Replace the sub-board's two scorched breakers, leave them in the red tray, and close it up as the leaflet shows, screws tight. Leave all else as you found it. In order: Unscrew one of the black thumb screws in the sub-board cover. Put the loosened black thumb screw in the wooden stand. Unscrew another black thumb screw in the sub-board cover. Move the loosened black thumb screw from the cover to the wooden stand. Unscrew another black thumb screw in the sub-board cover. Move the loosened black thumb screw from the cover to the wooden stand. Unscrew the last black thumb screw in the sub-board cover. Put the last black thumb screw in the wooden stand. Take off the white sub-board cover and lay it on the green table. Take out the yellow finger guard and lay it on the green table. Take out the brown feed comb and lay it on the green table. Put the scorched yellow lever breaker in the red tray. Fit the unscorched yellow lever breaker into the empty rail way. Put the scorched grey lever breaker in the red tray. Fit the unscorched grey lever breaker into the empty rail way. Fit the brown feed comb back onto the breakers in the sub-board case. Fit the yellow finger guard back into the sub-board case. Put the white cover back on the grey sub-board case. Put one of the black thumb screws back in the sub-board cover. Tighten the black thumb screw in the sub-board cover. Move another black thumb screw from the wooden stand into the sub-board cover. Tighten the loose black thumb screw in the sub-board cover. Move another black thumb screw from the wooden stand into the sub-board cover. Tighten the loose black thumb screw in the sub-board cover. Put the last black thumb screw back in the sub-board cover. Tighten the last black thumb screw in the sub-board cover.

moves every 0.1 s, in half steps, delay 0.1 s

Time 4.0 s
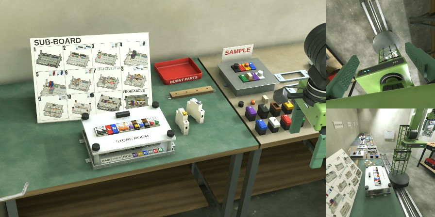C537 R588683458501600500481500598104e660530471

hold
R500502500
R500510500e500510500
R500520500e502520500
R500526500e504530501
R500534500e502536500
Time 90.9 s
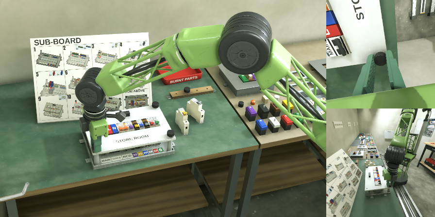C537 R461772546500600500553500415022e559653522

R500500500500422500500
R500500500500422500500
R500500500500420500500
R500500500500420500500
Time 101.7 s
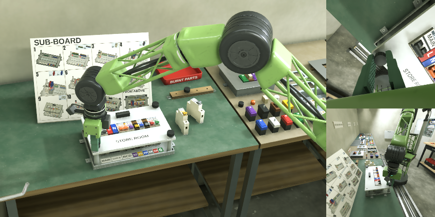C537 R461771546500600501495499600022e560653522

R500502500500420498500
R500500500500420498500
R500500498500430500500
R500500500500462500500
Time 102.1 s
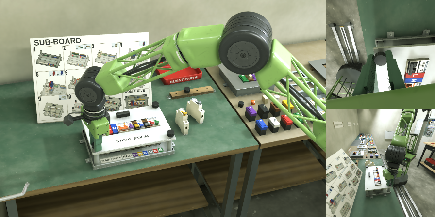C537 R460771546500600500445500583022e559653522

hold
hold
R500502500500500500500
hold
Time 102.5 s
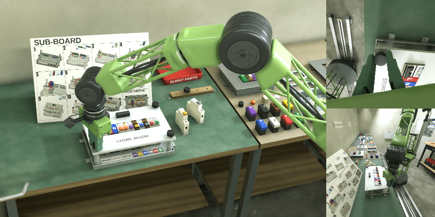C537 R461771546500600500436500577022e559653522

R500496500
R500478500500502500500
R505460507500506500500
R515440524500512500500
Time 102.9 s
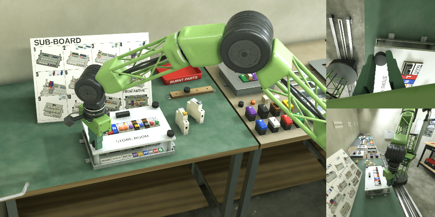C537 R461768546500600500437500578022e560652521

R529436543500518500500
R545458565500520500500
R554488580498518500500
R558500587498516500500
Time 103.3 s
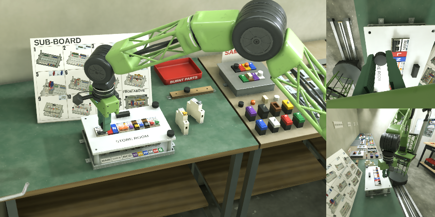C537 R470758560500600500449500586022e569644528

R559502585500516500500
R557504585502516500500
R557504585500516498500
R556504586500516498500
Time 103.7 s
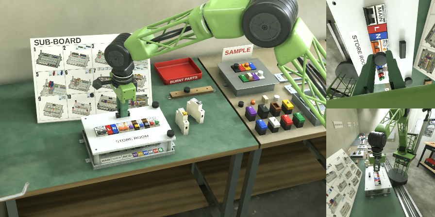C537 R482759579500600500460500592022e576641538

R558504587500516500500
R559502585500516500500
R557502585500516500500
R556506586502516500500
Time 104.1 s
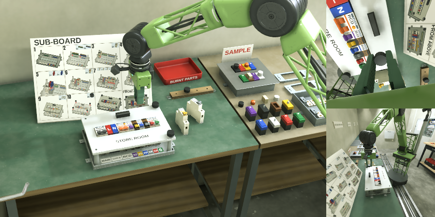C537 R495760598500600499472500596022e583640549

R558504587502516500500
R559502585500516500500
R557504585500516498500
R556504586500516498500
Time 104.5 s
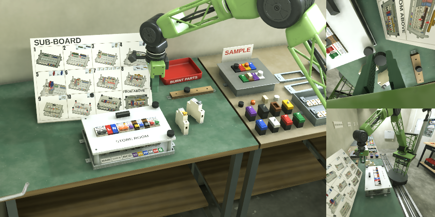C537 R508760617500600500484500599022e590639559

R556506586500516500500
R557508585500516500500
R555520582502518500500
R551542575502520500500
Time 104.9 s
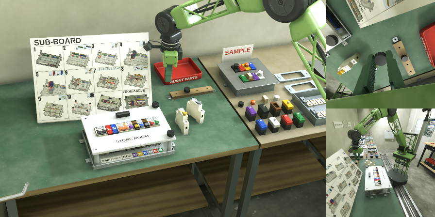C537 R520763636500600500497500600022e596641570

R543560563500520500500
R527578543500520498500
R517584524500518498500
R506570510502510500500
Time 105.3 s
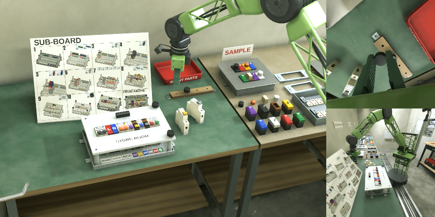C537 R527779646501600500512500599022e595649580

R503544503502504500500
R500520500500502500500
hold
hold
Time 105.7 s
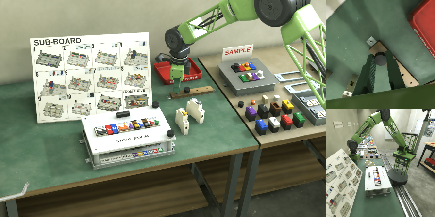C537 R528785647500600500515500599022e594652582

hold
hold
R500504500
R500508500
R502510500
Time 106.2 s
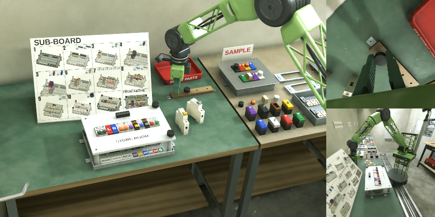C537 R528786647500600500515500599022e593652582

R502510500
R500510500
R500508500
R500504498
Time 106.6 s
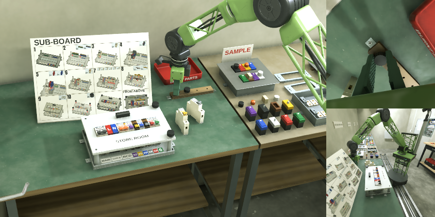C537 R528788647500600500515500599022e593653583

hold
hold
R500500500500500500510
hold
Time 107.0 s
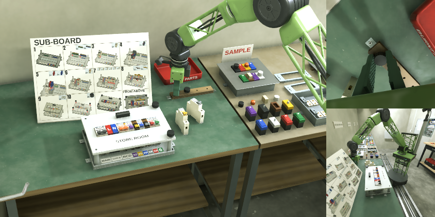C537 R528788647500600500515500599022e593653583

hold
hold
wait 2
R500480500500506500500
R500458500500516500500
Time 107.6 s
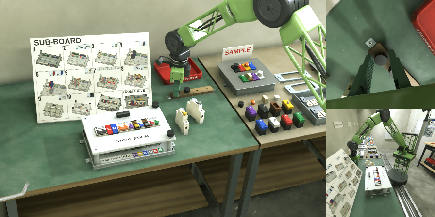C537 R528788647500600500515500599032e593652582

R500448498500538500500
R498450498500558500500
R495452493500568500500
R494456488500570500500
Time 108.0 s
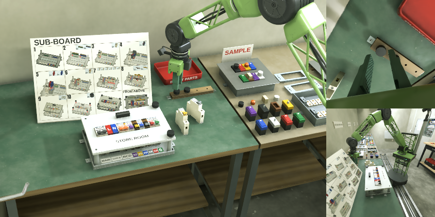C537 R528778646500600500541500591032e596649580

R491460484500570500500
R490460481500570500500
R489466477500570500500
R487472475500570500500
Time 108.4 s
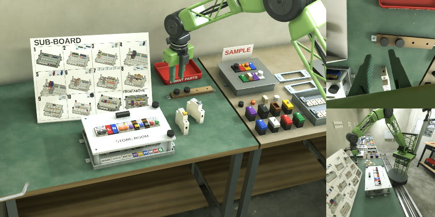C537 R526767642500600500586500551032e597643574

R486474470500570500500
R483476467500570500500
R480482463500570500500
R479484458500570502500
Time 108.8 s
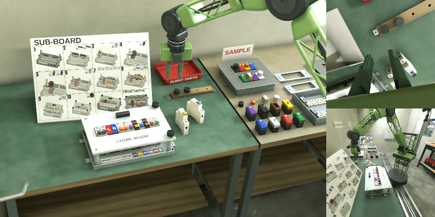C537 R522762635501600500600499499032e597640569

R479486456500570502500
R478490454500570500500
R476494452500570500500
R476492450500570500500
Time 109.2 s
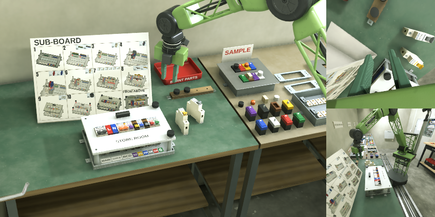C537 R517759625500600500585500448032e595637563

R475492449500570500500
R474494451500570500500
R476494452500570500500
R478494454500570500500
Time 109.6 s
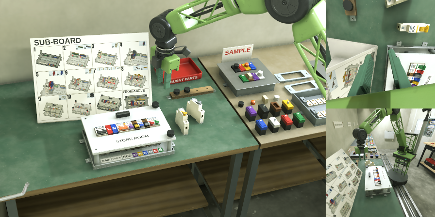C537 R512758616500600500552500415032e593636558

R480504461500570500500
R483514467500570502500
R489526477500570502500
R491534484500566500500
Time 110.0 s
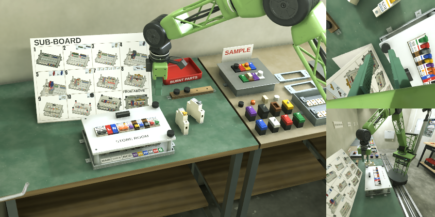C537 R508759606500600500494500400032e590636553

R494536490500548500500
R499532496500530500500
R502520500500514500500
R500508502500504500500
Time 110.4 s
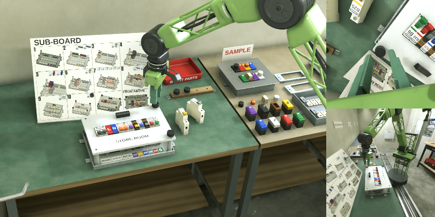C537 R507767604500600500463500407032e588638553

hold
hold
R500512500
R500522498
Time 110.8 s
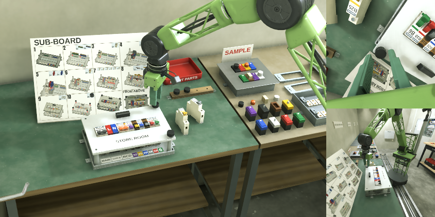C537 R507767604500600500462500408032e587639554

R500526500
R500520500
R500512500
hold
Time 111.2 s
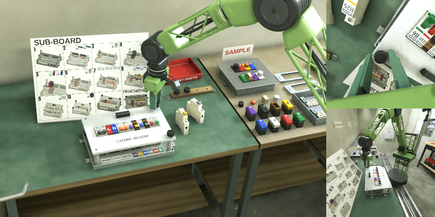C537 R507772604500600500462500408032e586640555

hold
R500500500498500500478
hold
hold
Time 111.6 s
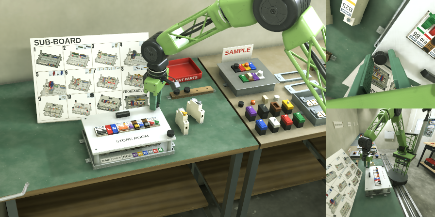C537 R507772604500600500462500407024e586641555

hold
R500500500
hold
hold
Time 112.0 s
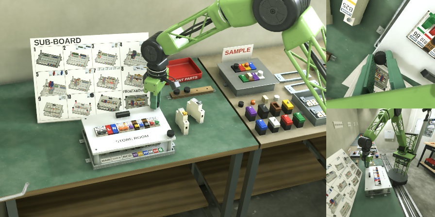C537 R507772604500600499462500407022e586641555

hold
R500500500500466500500
R500500500500432500500
R500500500500422500500
R500500500500422500500
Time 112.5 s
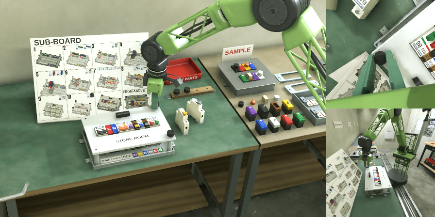C537 R507772604500600500502500400022e586641555

R500500500500420500500
R500500500500420500500
R500500500500422500500
R500500500500422500500
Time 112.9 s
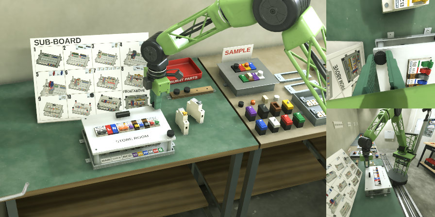C537 R507772604500600500559500419022e586641555

R500500500500422500500
R500500500500420500500
R500500502500420500500
R500500502500422500500
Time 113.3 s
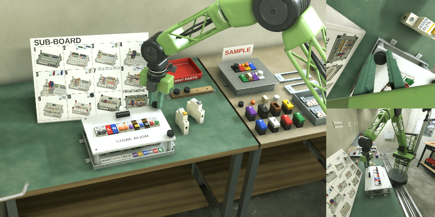C537 R507772604500600500594500467022e586641555

R500500502500422500500
R500500502500420500500
R500500502500420500500
R500500502500422500500
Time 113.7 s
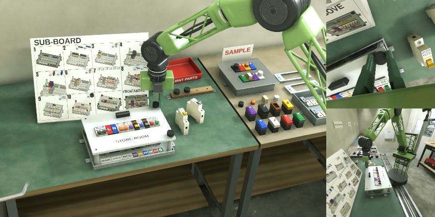C537 R507772604500600500598500520022e586641555

R498500502500422500500
R498500502500422500500
R498500502500422500500
R498500502500420500500
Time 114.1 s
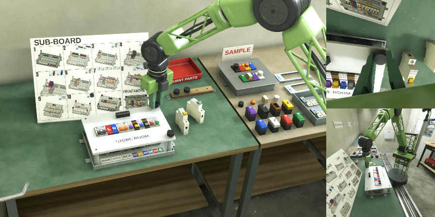C537 R507772604500600500564500577022e586640555

R498500502500420500500
R498500502500422500500
R498500502500422500500
R498500502500420500500
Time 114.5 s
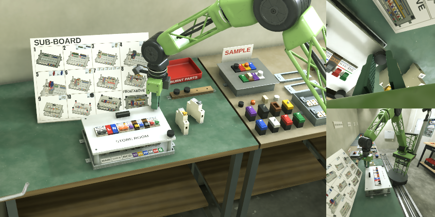C537 R507772604500600500508500600022e586640555

R498500500500420500500
R498500500500422500500
R498500500500422500500
R498500500500420500500
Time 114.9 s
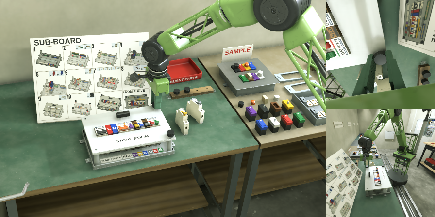C537 R507772604499600500450499586022e586640555

R498500500500420500500
R498500500500422498500
R498500500500422498500
R498500500498422500500
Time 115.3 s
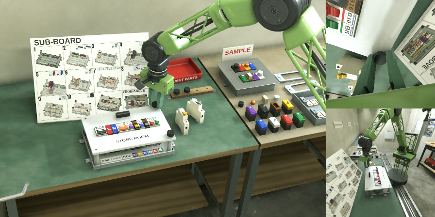C537 R507772604500600501413499549022e586640555

R498500500498422500500
R498500500500420500500
R498500500500420500500
R500500500500422498500
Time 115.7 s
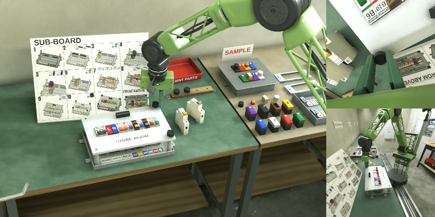C537 R507772604499600500402499483022e586640555

R500500500500422498500
R500500500500420500500
R500500500500426500510
R500500500500456500508
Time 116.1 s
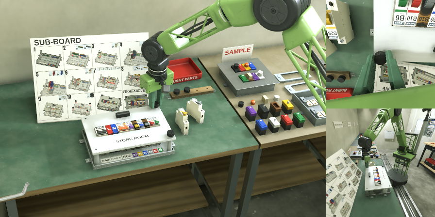C537 R507772604500600499428499431024e586640555

R500500500500486500500
hold
hold
hold
R500500500500534500500
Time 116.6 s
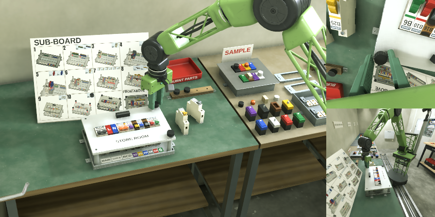C537 R507772604500600499432499426031e586641555

R500500500500566500500
R500500500500578500500
R500500500500580500500
R500500500500578500500
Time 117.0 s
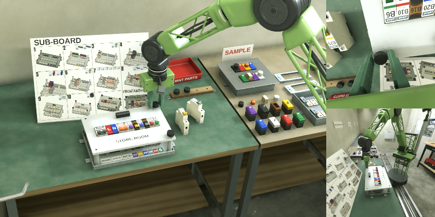C537 R507772604500600500406499466031e586640555

R500500500500578500500
R500500500500580500500
R500500500500580500500
R500500500500578500500
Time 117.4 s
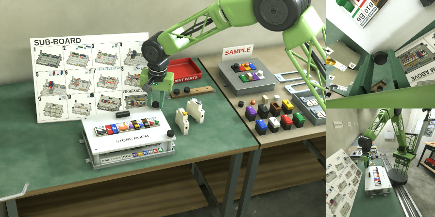C537 R507772604499600500406499533031e586640555

R500500500500578500500
R500500500500578500500
R500500500500578500500
R500500500500580500500
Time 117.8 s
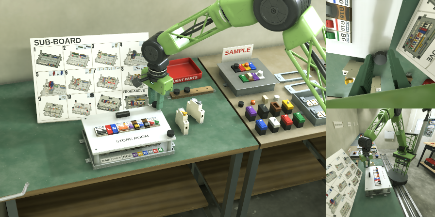C537 R507772604500600500441500581031e586640555

R500500500500580500500
R500500500500578500500
R500500500500578500500
R500500500500580500500
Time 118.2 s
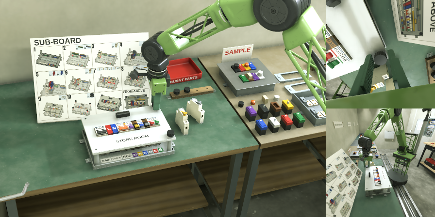C537 R507772604500600500498500600031e586640555

R500500500500580500500
R500500500500578500500
R500500500500578500500
R500500500500578500500
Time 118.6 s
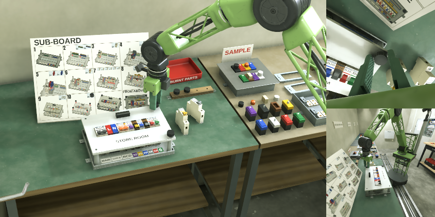C537 R507772604500600500556499583031e586640555

R500500500500578500500
R500500500500580500500
R500500500500580502500
R500500500500578502500
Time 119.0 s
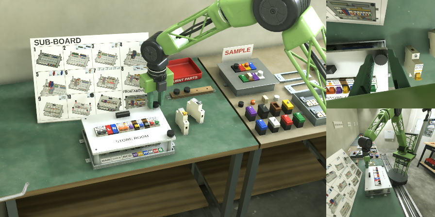C537 R507772604500600500593500536031e586640555

R500500500500578500500
R500500500500580500500
R500500500500580500500
R500500500500578500500
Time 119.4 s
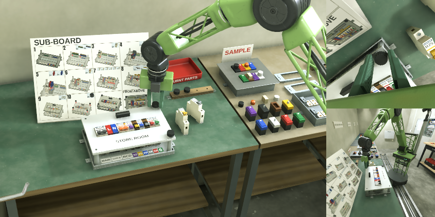C537 R507772604500600500597500476031e586640555

R500502500500578500500
R500500500500578500500
R500500500500578500500
R500500500500580500500
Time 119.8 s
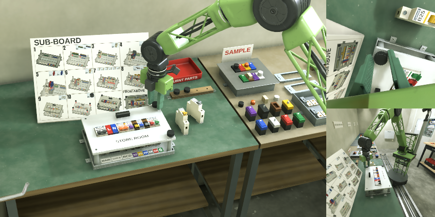C537 R507772604500600500566500425031e586641555

R500500500500580500500
R500500500500578500500
R500500500500578500500
R500500500500580500500
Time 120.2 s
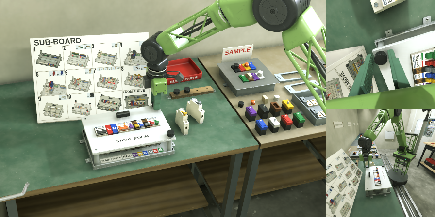C537 R507772604500600500519500402031e586641555

R500500500500580500500
R500500500500572500500
R500500500500544500500
hold
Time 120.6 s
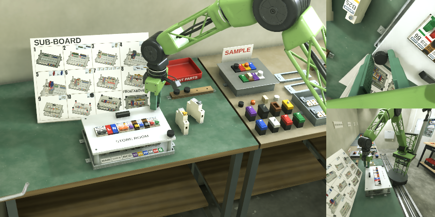C537 R507772604500600499462500407031e586641555

R500500500500502500500
hold
R500500500500494500479
R500500500500466500500
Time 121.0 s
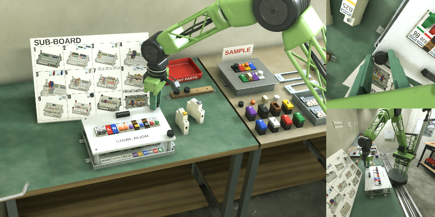C537 R507772604500600499463500407030e586641555

R500500500500436500500
R500500500500422500500
R500500500500420500500
R500498500500422500500
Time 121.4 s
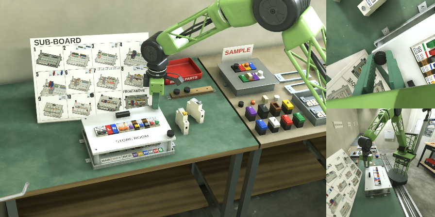C537 R507772604500600500517500401022e586641555

R500498500500422500500
R500498500500420500500
R500498500500420500500
R500498500500422500500
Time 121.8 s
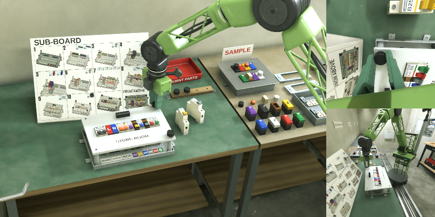C537 R507772604500600500570500429022e586641555

R500498502500422500500
R500498502500422500500
R500498502500420500500
R500498502500420500500
